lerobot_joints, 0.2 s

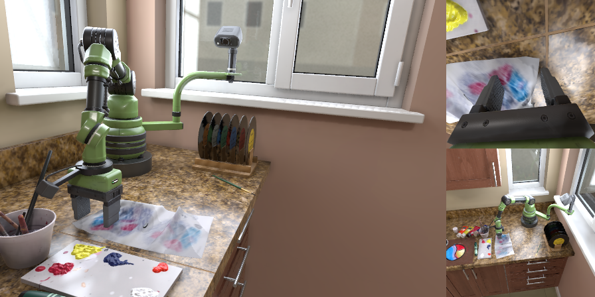R joints 18 63 93 -10 28 22, 325 -112 17, -2 -1 -100, -71 -70 2, 64. Camera 934 -152 332, -84 47 -26, 47 88 6
{"j1.pos": 18.5, "j2.pos": 63.4, "j3.pos": 92.7, "j4.pos": -9.7, "j5.pos": 28.3, "j6.pos": 22.1, "grip.pos": 68}

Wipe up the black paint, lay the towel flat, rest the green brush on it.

{"j1.pos": 15.9, "j2.pos": 58.8, "j3.pos": 97.1, "j4.pos": -10.6, "j5.pos": 28.9, "j6.pos": 25.1, "grip.pos": 68}
